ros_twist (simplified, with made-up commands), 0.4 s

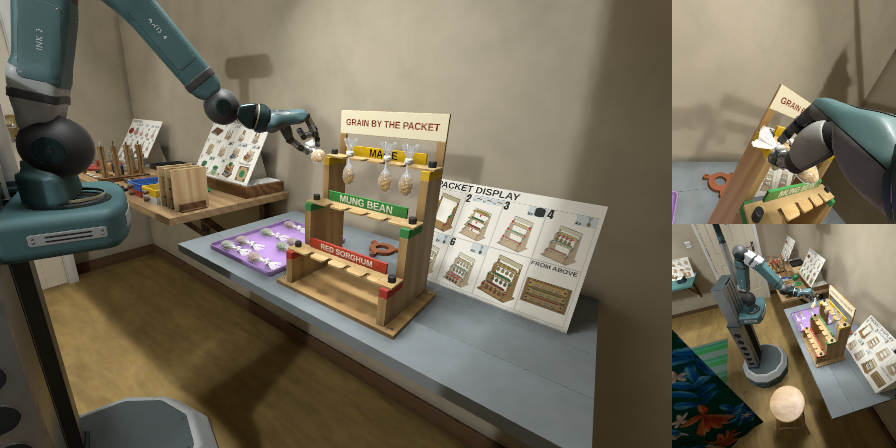R 579 -65 358, 64 5 -77, 73 -34 59, 8, tips 15 30 124, 15 62 125, 6 45 63. Base. Camera 142 -822 446, 54 78 -33, 83 -56 4

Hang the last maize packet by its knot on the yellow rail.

twist: {linear: {x: 0.026, y: -0.141, z: 0.027}, angular: {x: 1.05, y: -0.54, z: -0.51}}
gripper: {position: 0.000}
thumb: {thumb_x: 0.000, thumb_y: 0.000, thumb_z: 0.000}
index: {index_x: 0.000, index_y: 0.000, index_z: 0.000}
middle: {middle_x: 0.000, middle_y: 0.000, middle_z: 0.000}
cmd_vel: {linear: {x: 0.000, y: 0.000}, angular: {z: 0.000}}
